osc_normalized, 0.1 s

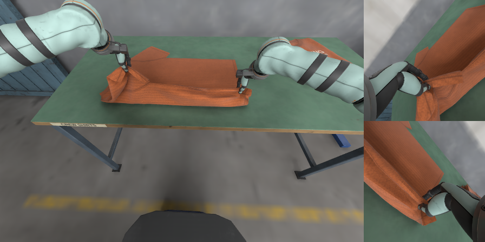R 622 -207 80, -15 1 -99, 99 0 -15, 0, tips 13 38 102, 17 48 105, 1 45 104. L 624 228 172, 0 0 -100, -100 2 0, 0, tips 12 -37 103, 18 -45 105, 1 -45 104. Base. Head 3 42. Camera 191 4 473, 57 4 -82, 5 -100 -1

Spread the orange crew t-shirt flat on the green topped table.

[0.008, -0.003, -0.004, -0.001, 0.012, 0.000, 1.00, 0.000, 0.000, 0.000, 0.000, 0.000, 0.000, 0.000, 0.000, 0.000, 0.030, 0.003, -0.017, -0.001, 0.001, -0.018, 1.00, 0.000, 0.000, 0.000, 0.000, 0.000, 0.000, 0.000, 0.000, 0.000, 0.000, 0.000, 0.000, 0.000, 0.000]
